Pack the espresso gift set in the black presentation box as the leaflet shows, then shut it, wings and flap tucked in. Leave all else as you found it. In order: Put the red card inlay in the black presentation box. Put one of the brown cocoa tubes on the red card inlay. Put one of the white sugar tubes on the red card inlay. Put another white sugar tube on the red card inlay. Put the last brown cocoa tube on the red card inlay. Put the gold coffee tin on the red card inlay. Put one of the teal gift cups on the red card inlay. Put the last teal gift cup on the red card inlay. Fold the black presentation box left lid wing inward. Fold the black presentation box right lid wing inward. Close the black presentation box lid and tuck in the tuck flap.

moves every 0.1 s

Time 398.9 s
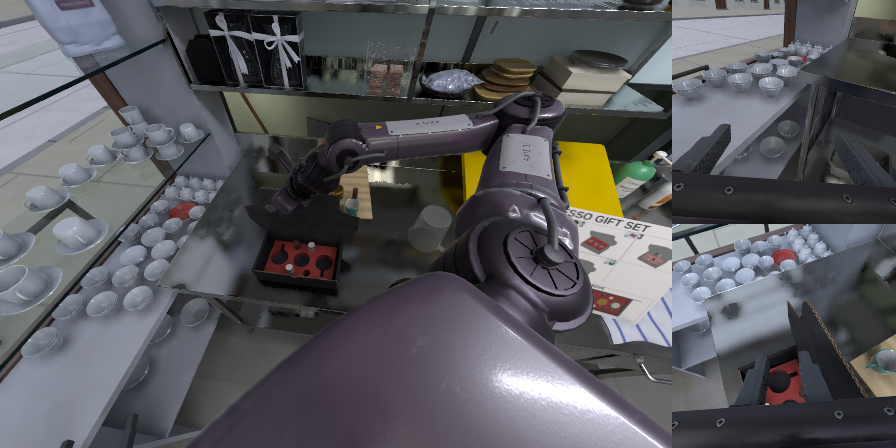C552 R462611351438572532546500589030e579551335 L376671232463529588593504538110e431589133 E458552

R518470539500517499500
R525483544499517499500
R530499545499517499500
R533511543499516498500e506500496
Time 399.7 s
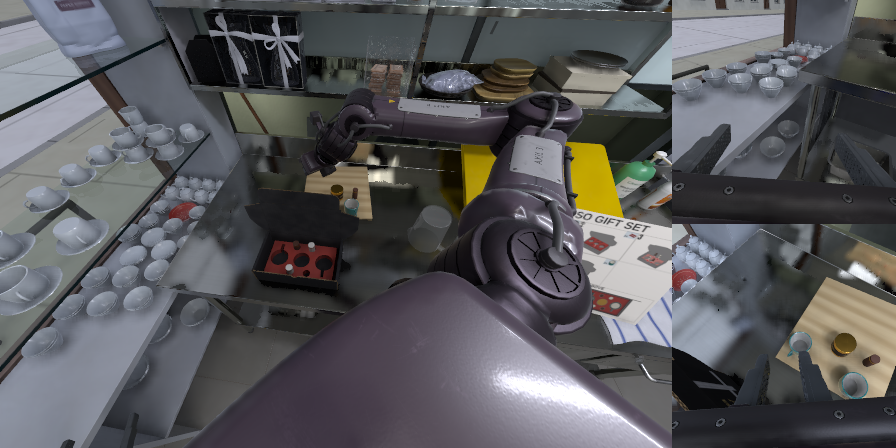C552 R486615387465577553584500555030e583552333 L376671232463529588593504538110e431589133 E458552

R533533530496515498500
R532534528496514498500
R532534527496514498500
R531535526495513498500e488502507
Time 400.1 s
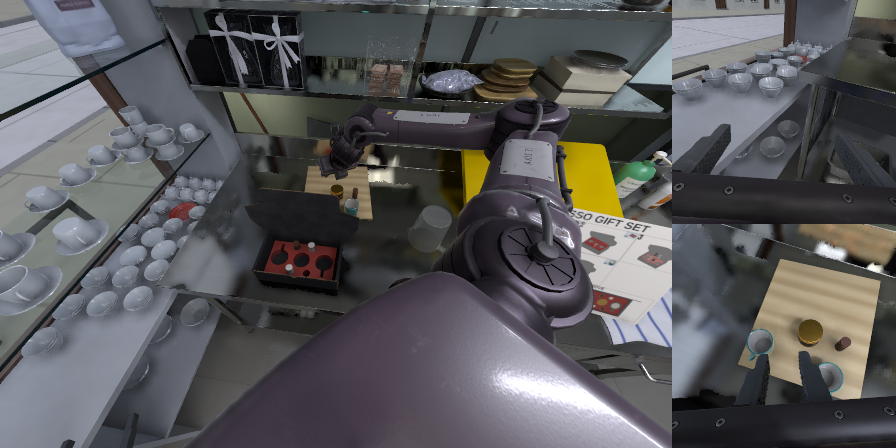C552 R500630401479581555594500535030e581554334 L376671232463529588593504538110e431589133 E458552

R531536525494512498500
R530535525495512498500
R531537523495511499500
R529537522494510499500
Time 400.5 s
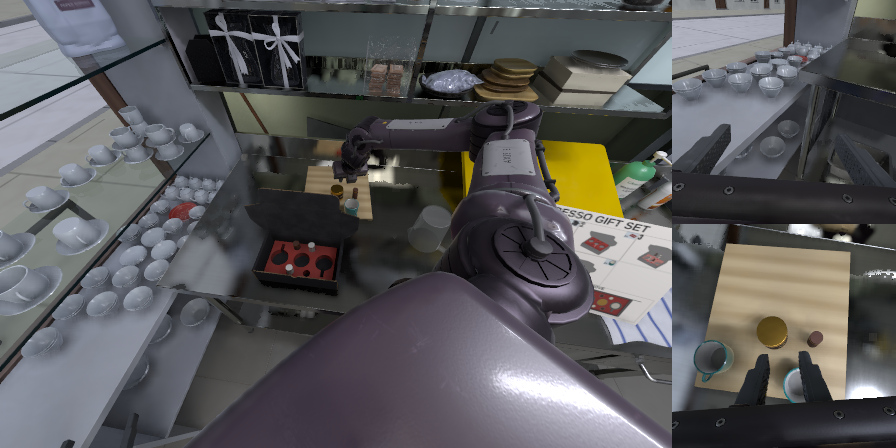C552 R514647412491586550599500517030e575556337 L376671232463529588592504538110e431589133 E458552

R527536521494509499500
R524534519495507500500
R516526513497505500500
R508516506
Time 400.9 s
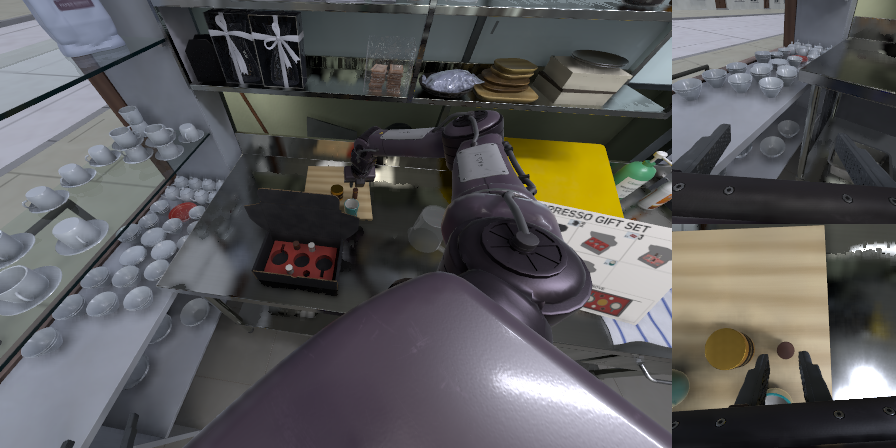C552 R523662421497590543600500506030e566562340 L376671232463529588592504538110e431589133 E458552

R502507502500501500500
R501501499
R500498498500500500500
hold
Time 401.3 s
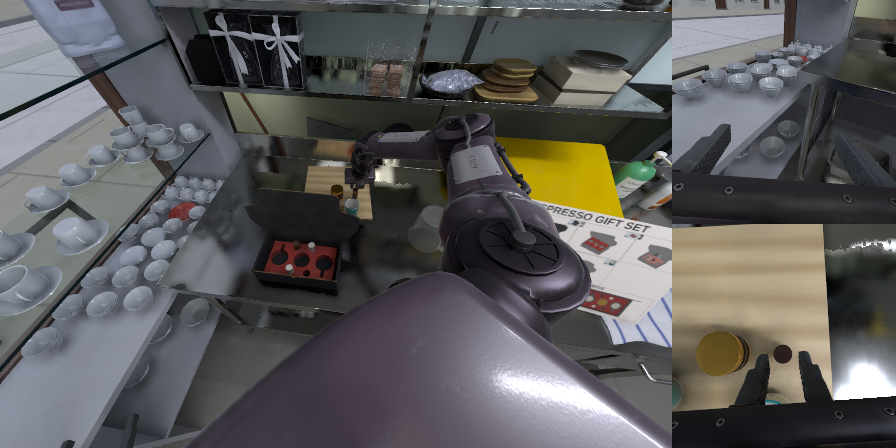C552 R524664422498590543600500505030e565563340 L376671232463529588593504538110e431589133 E458552

hold
hold
R500505501500500500516
R499512502
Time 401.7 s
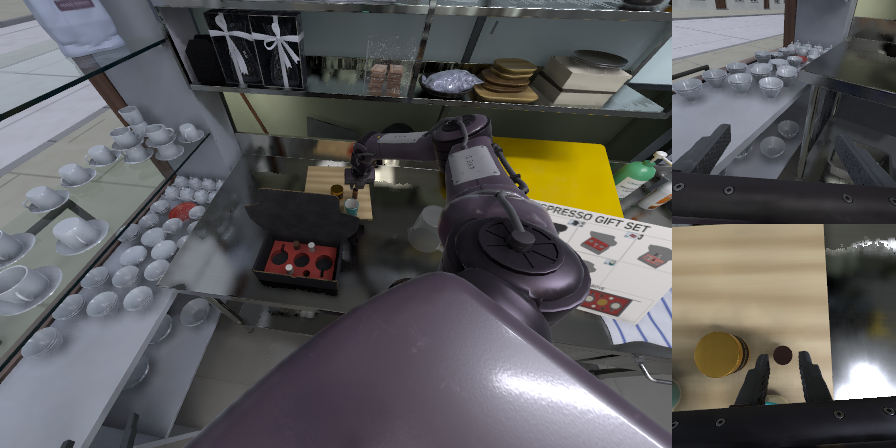C552 R524666422498591542600500505030e564564341 L376671232463529588593504538110e431589133 E458552

R499517504
R500519505
R500516504
R500511502500500500500
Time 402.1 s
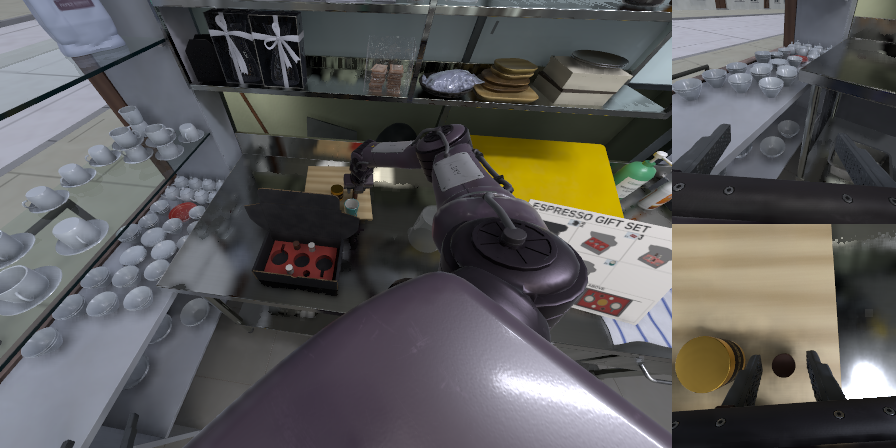C552 R524674425498591542600500505046e558569341 L376671232463529588592504538110e432589133 E458552

R500505500
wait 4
R501499499500500500470
hold
hold
